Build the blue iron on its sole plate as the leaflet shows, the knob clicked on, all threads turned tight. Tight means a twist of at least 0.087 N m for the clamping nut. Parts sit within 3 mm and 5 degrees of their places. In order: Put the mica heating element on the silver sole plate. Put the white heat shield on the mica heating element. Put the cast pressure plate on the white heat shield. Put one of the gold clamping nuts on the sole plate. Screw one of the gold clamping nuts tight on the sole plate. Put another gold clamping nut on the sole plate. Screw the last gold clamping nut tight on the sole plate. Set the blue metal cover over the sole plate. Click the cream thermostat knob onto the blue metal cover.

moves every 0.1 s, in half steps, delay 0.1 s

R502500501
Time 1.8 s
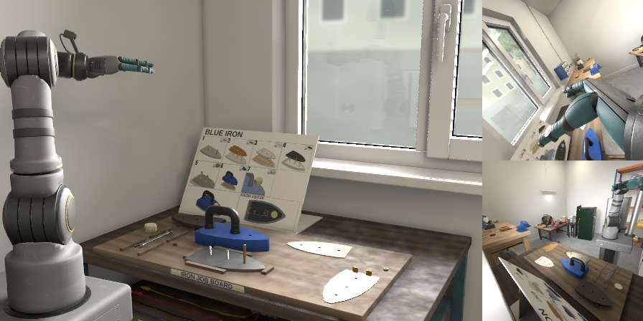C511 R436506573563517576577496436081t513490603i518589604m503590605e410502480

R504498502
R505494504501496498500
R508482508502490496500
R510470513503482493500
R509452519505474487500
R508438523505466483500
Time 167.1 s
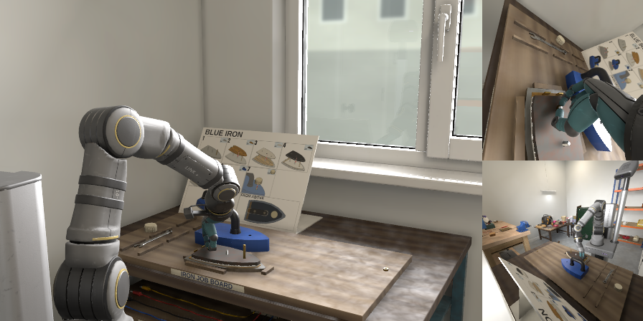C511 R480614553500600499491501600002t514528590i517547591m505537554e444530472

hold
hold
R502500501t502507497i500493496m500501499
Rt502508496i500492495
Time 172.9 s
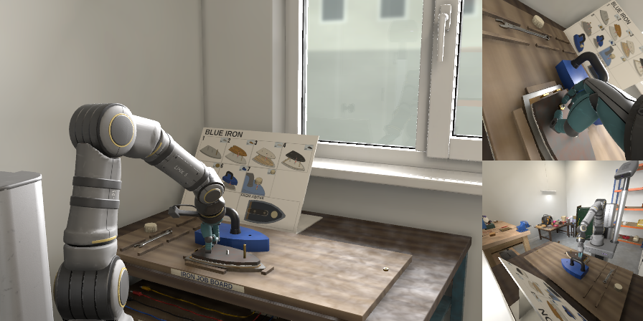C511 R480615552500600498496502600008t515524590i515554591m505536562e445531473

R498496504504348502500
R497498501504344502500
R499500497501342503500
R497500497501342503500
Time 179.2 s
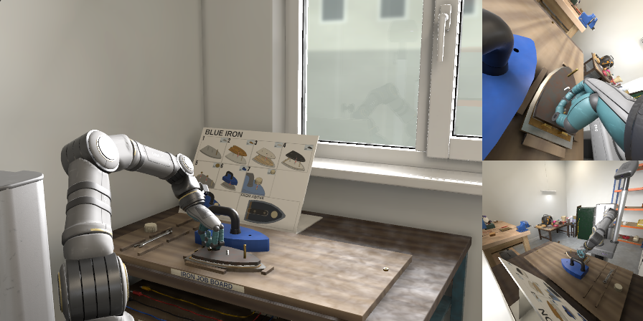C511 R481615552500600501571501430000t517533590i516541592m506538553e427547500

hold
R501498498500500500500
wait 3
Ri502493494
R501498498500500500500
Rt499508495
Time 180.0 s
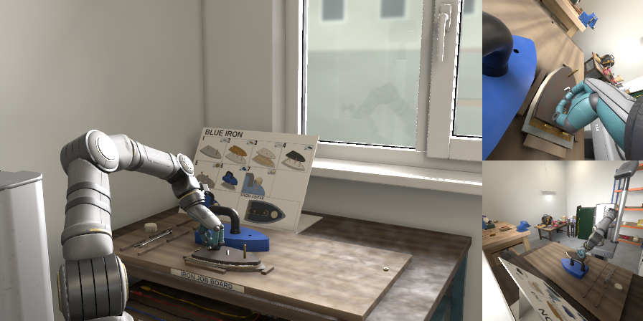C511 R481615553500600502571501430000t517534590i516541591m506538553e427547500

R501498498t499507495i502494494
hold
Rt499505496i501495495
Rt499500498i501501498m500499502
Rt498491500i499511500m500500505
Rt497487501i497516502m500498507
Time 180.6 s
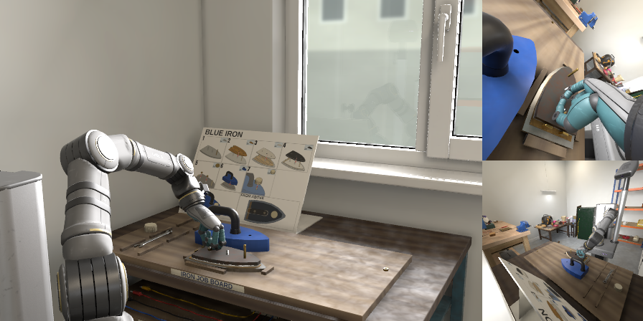C511 R481615553500600502571501430000t517534588i518543590m506537554e427547500

Rt498488502i498513502m500499507
Ri499506500m500500505
Rt500499501i499501500
Ri499499500
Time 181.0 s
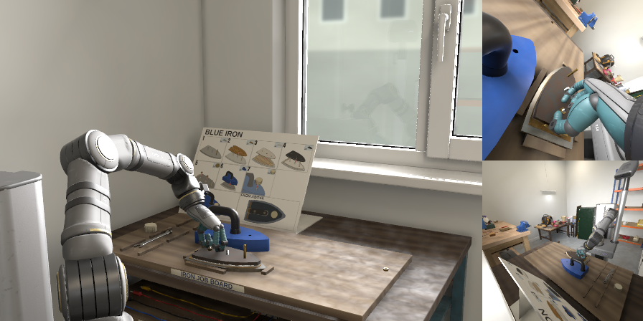C511 R481615552500600502571501430012t515522590i515557592m506536562e427547500

Rt500502500
Ri500499500
Ri500499500
hold
Rt500501500i500499500
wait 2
R494498493497500501500
R489496489497492501500
R489496489497456501500
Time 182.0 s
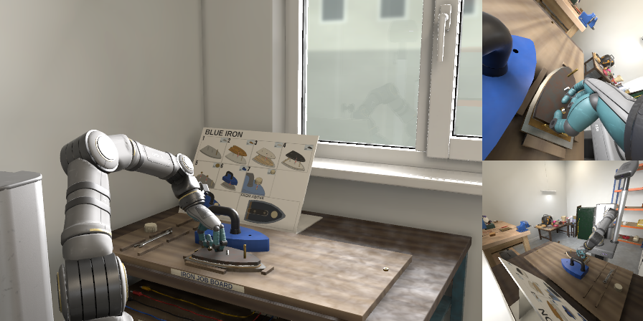C511 R481615552500600501571501430009t515524590i515555592m506537562e427547500

R494496493498414499500
R499498497498380499500
R502498501498362499500
R502500501500356500500
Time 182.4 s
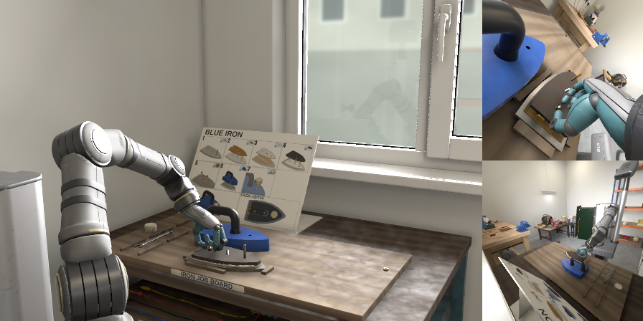C511 R480614551500600500594500465009t515524590i515555592m506537562e427538488

R501502503500352500500
R498502504500352500500
R497502503500356500500
R497500503502374501500
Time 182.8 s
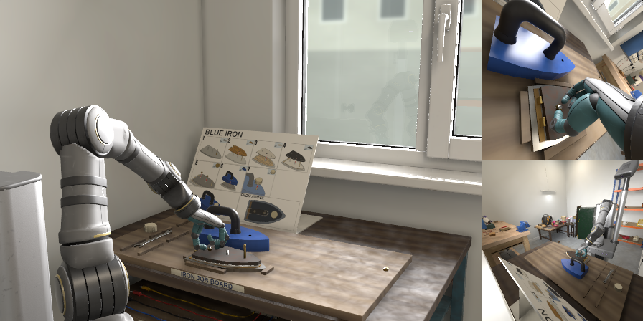C511 R480615551500600499592501540009t515524590i515555592m506537562e436530472

R499498502502396501500
R501496503503416499500
R503496503503426499500
R503496503503428499500
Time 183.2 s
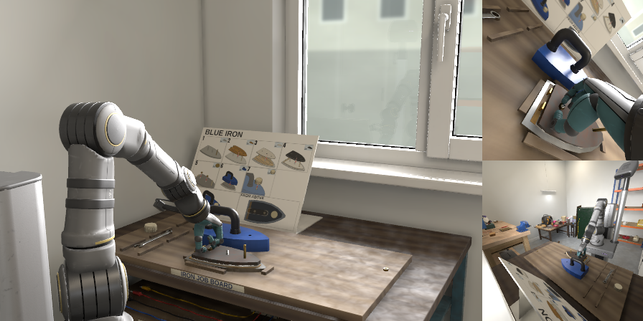C511 R479615551499600499557501582009t515524590i515555592m506537562e441529466

R504498502501426498500
R503498503501426498500
R500498504503424499500
R500496506504406502500
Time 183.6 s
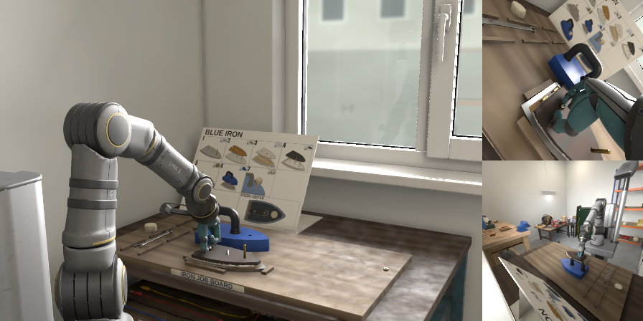C511 R480615551500600498523502597009t515524590i515555592m506537562e442529468

R498496506504386502500
R498496506504366502500
R498496506504356502500
R499498502504352502500
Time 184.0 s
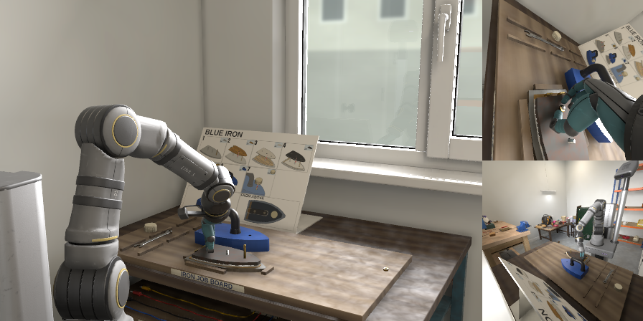C511 R479615552501600498466502594009t515524590i515555592m506537562e447533478

R498500499501352503500e547560600
R497500497501352503500
R497500497499354502500
R497500497499386502500
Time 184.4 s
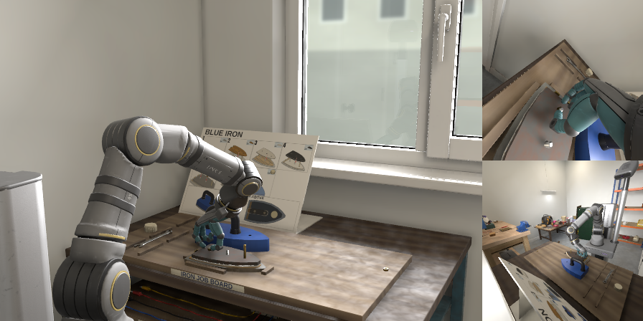C511 R479614552501600500410501543009t515524590i515555592m506537562e454542492

R500500496499430502500
hold
hold
hold
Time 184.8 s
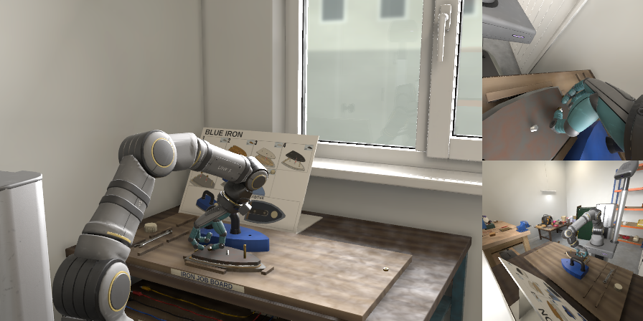C511 R479615552500600500400500505009t515524590i515555592m506537562e456546497

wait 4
R500500500
hold
hold
R503500503t500503500i501495500
R506500507t500504500
Rt500499500i501495500
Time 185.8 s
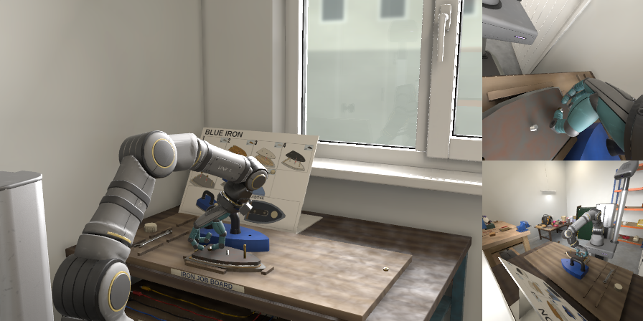C511 R479615552500600500400500505007t515525591i515552592m506537562e456546497

Ri500495500
Ri500495500
R502500501i500495500
Ri500499500
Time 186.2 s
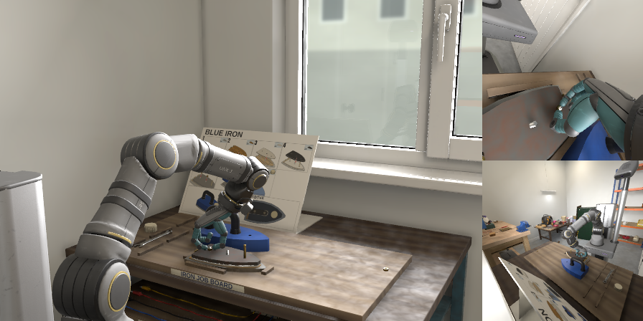C511 R479615553500600500400500505005t515524591i515546593m506537562e457547498

R502500501500506500500t500503499i501497498
R502500501500544500500t500507498i501495496m500500497
R504500502500586500500t501509496i502492494
R504500500500624500500
R504500500500642500500t501509497i501491495m500500497e449434420
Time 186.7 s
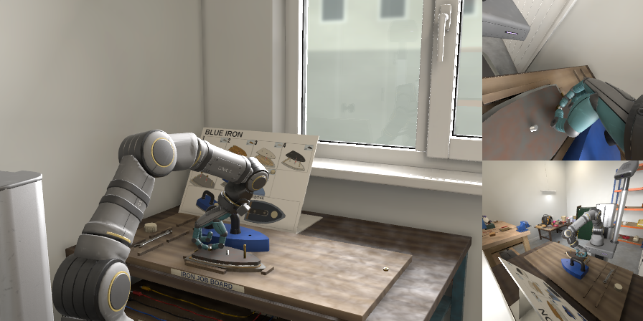C511 R479615553501600500404501528002t515526590i517546591m506537560e454542493

R505498498502650501500
R503500497501652503500i499491495m500500497
R503500497501654503500t503509496m500500497
R502502494499650502500
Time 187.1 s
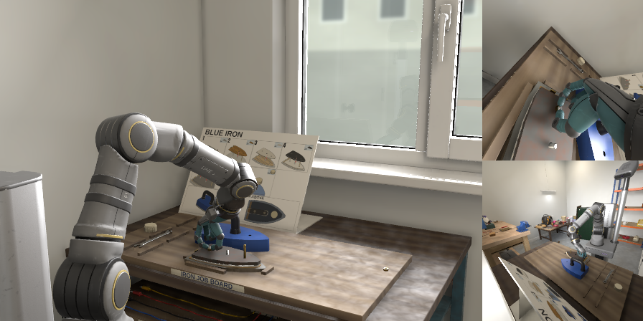C511 R480615553501600500451501587002t512527590i517545591m506537556e446533479

R502502494500632500500
R500502496503608499500t504509496m500501498
R499502497503590499500
R496502498504580500500
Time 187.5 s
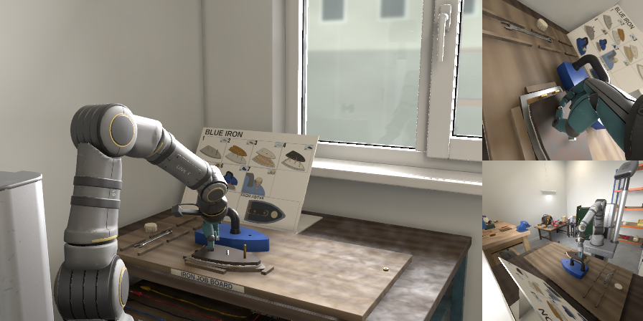C511 R481615553500600498516502599002t513527590i516545591m506537554e442529469

R496502498503576499500
R496502500503574499500
R496502500503574499500e467502512
R497502501503576499500
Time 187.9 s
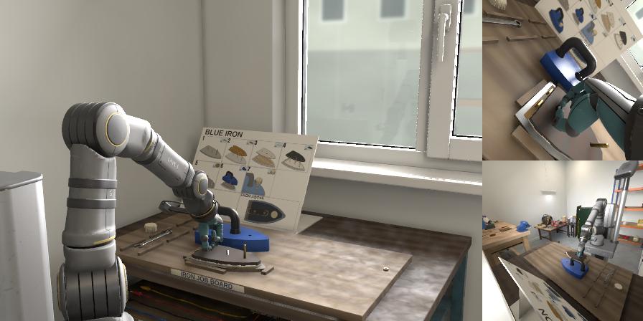C511 R481615552499600499554501584002t513528590i516546592m506538553e439529468

R497502501501592498500
R497500501501616498500
R497500501500636496500
R497500501500648496500
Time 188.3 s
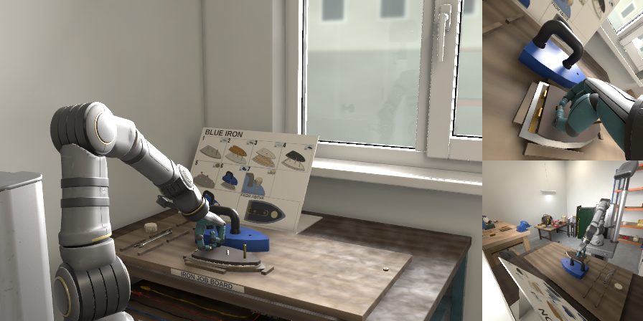C511 R481615552498600499587502549002t514528590i516546592m506538553e429532476

R496500500500652496500
R496500500501652498500
R495502502501652498500
R495502502500652500500
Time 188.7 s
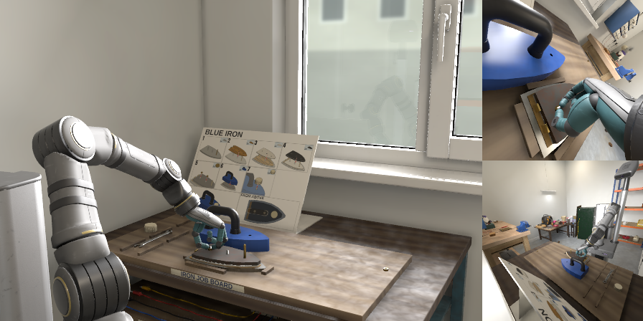C511 R481614551500600501596500473002t514527590i516545592m506538553e418544493

R495502502498652499500
R495504502497650501500
R497504503497618501500
hold
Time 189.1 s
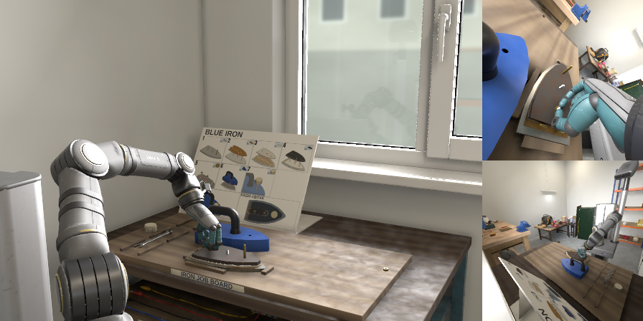C511 R480614551501600501549500413002t514527590i516545592m506538553e425557508

hold
R501504503499514502500
hold
hold
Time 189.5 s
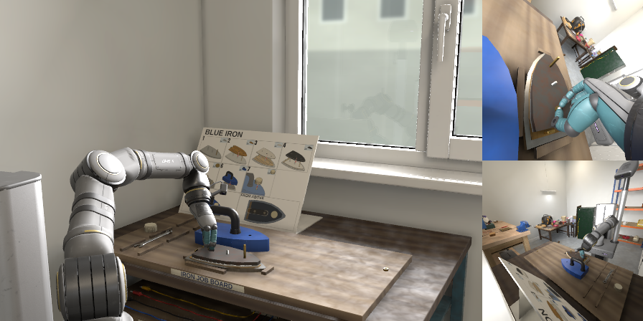C511 R479614551501600500528500404002t514527590i516545592m506538553e428559510

hold
Rt503508496i502493496
R503506503t501503499i500497499
Rt500499500i499500500
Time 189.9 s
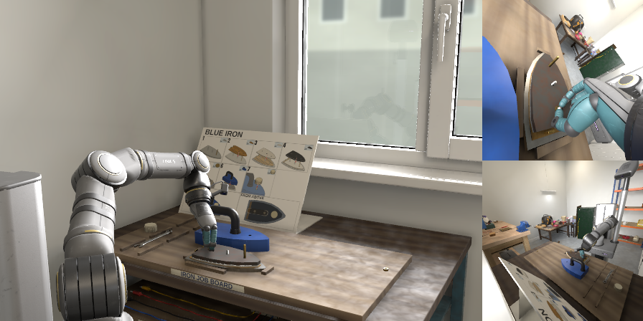C511 R479614551500600500527500404002t515527590i518545592m506538553e428559510

Rt500498500i498501500
Rt500497500i499502500
R502504501500492500500t500497500i500502499
R503502499500454500500t500495500i500505499
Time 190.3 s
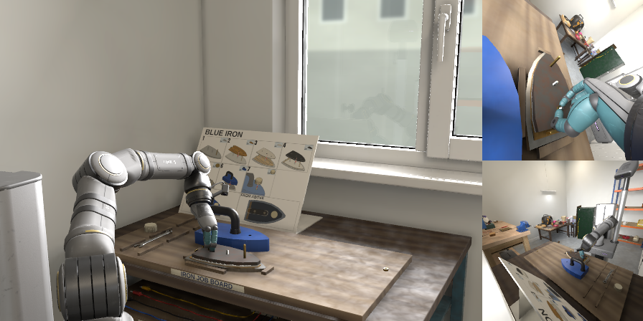C511 R480615552500600500527500404005t514525590i515547592m506538553e428560510

R503500499500410500500t500498501i499508500m500499504e441456454
R503498499500372500500t500501500m500500505
R503498499500354500500t500502500m500500505
R504498500498346499500m500500505
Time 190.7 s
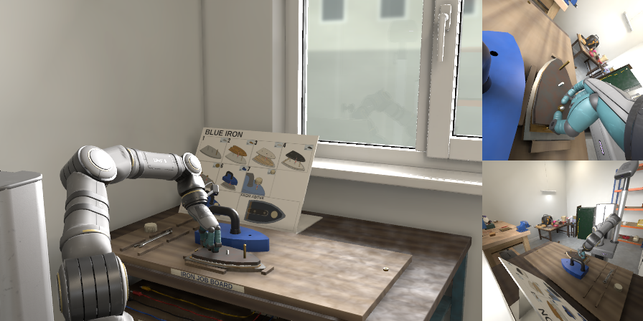C511 R480615552500600501565501424010t514524590i515555591m506537557e420552502

R504500500498342499500i500499500
R502500501498342499500m500499503
R499502502500342500500
R498504504500342500500
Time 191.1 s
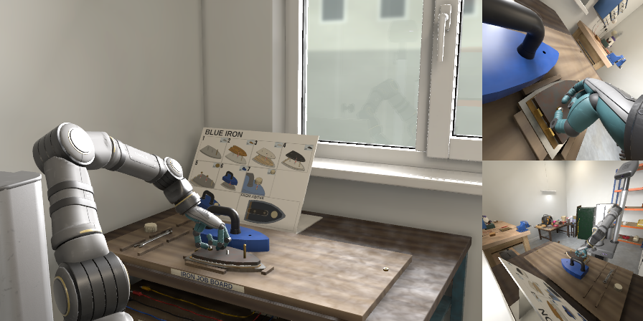C511 R481615552500600500600500495009t514524590i515554591m506537562e421537484

R496506505500346500500
R496504505502366501500
R498500504503390499500
R498498504503410499500
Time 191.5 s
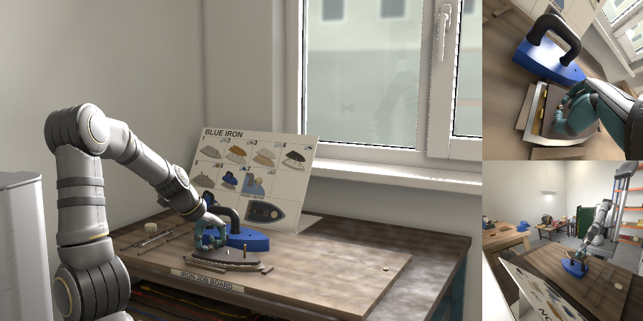C511 R481616552499600499575502567008t514524590i515554591m506536562e436530470

R501498503503420499500
R504498502500424500500i500501502
R503498503502424501500
R502500505502422501500
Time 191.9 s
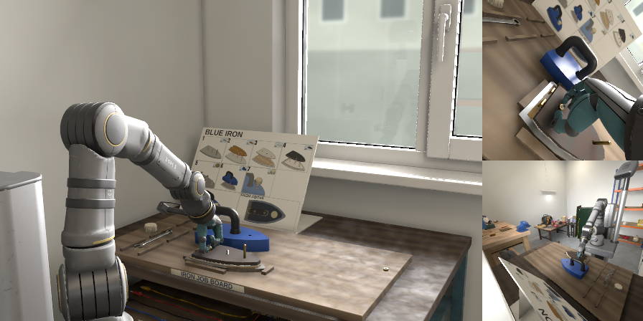C511 R480615552500600499540501592008t514524590i515554591m506536562e441529468

R500500506502418501500e527506524
R500500506502398501500
R498500506501376503500i499501501
R498500506503358503500
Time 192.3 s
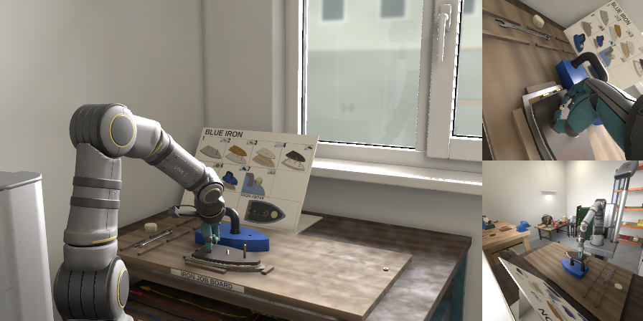C511 R480615552501600498496502600008t514524590i515554592m506536562e445530472

R496500505502348505500
R497500503502344505500
R496502500500342504500
R498502499500342504500i500501500e553578596
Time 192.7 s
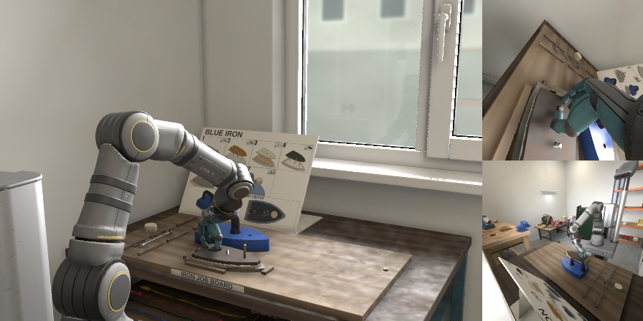C511 R480615553502600500427501568008t514524590i514554592m506536562e454538486

R499502497498342504500
R500502496498342504500
R500502496497348501500
R500502496497386501500
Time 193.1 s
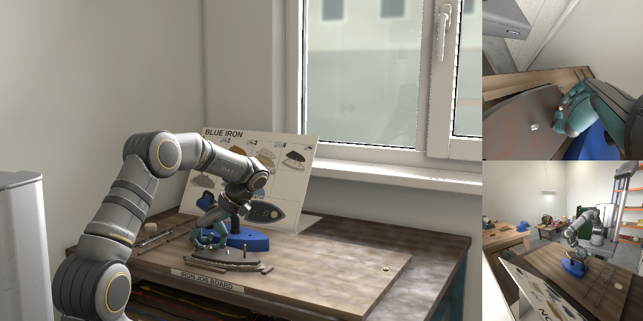C511 R479615553501600501400501492009t514524590i514555592m506536562e460550499

R501500498497430501500
R501500498
hold
Ri500500499
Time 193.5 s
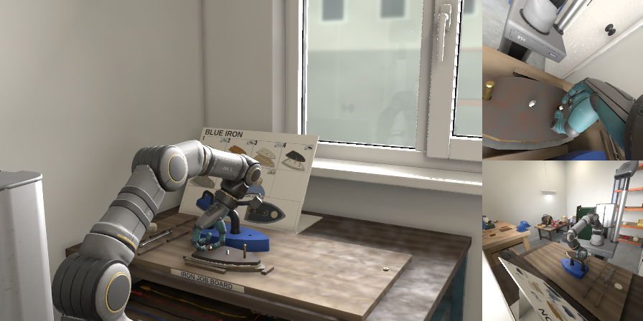C511 R479615553500600500411500454009t514524590i514555592m506536562e460554502

hold
Rt500502500i500497500
Rt500505500i500496500
Rt500504500i500496500
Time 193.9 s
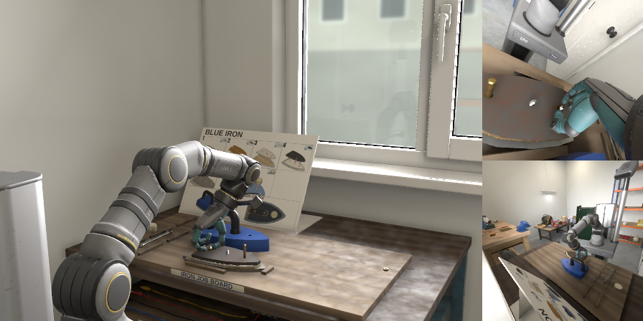C511 R479615553500600500412500453006t514526590i515553592m506536562e460554503

Ri500495500
R501500498t500497500i500495500
Ri500495500
Ri500495500
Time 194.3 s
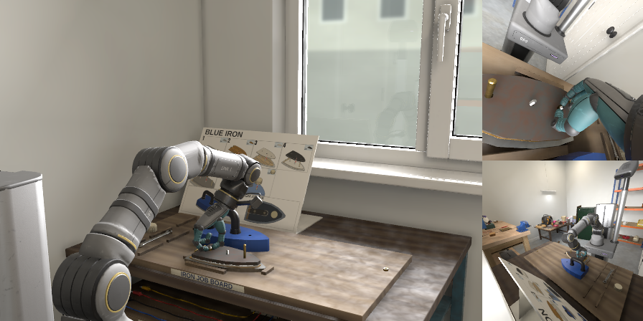C511 R479615552500600500412500453004t514525590i515548592m506536562e460554503

Rt500502499i500498499
Rt501509497i501493496m500500498
Rt502514494i503489492m500500497
Rt501511495
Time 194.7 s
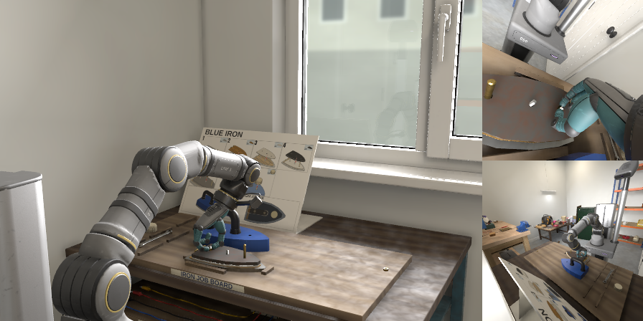C511 R479615552500600500412500453002t515527590i515547592m506536560e460554502

Rt501506497i502493495m500500497
Ri501494496
Rm500500497
Rt500507498i501492496
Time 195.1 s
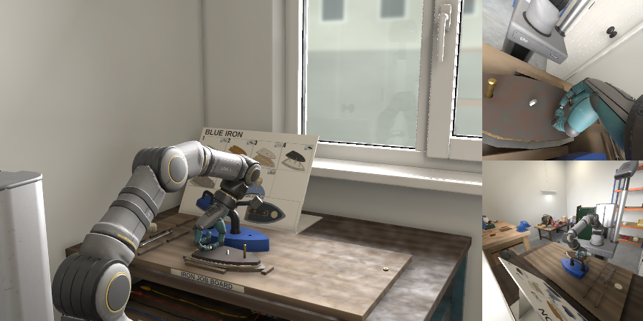C511 R479615552500600500412500453001t515528589i516546592m506536557e460554503

hold
R500498500502504501500m500500497
R500500500502540501500
R501500503500582500500
R501500503500620500500e487444449
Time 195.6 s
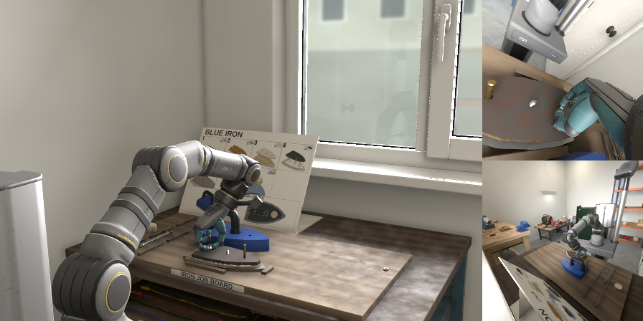C511 R479615552500600500408500461001t514528590i516546592m506536554e461552501

R503500503500640500500i502492495m500501499
R503500503502648501500
R504500502501652503500t502509496i501491494
R504498502501652503500t502511495i499491494
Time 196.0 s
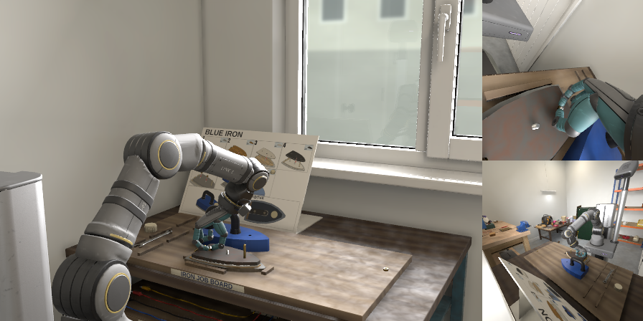C511 R479615553501600500405501530000t514528590i519544591m506537553e456541490

R506498500499652502500t503512494i500490493
R506498500500652500500t502513493i500489492
R507498499500650500500t503514492i502487491
R509498499500636500500t503516491i503486490
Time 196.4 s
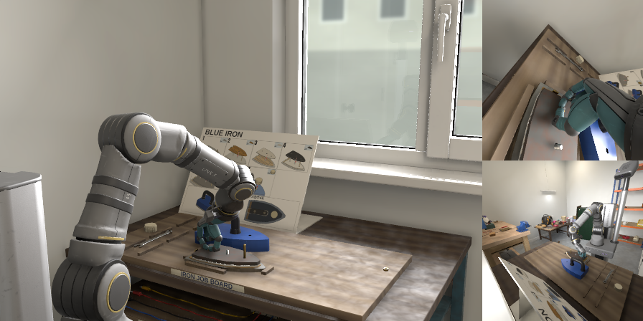C511 R479616553500600499455501589000t514529590i517543591m506537553e448532476

R510498498501620498500
R510498498501604498500t502516491i503486490
R510498498501594498500t500515491i503485489
R509498499501584498500
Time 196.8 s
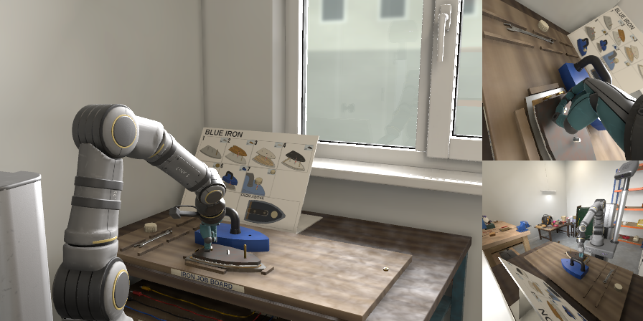C511 R479615553499600499517501599000t517533590i516542591m506537553e443529468

R509498499501578498500
R510498498501574498500t501515490i504485488
R510498498501578498500t501516489i504485487e474502515
R510498496501594498500e465506531
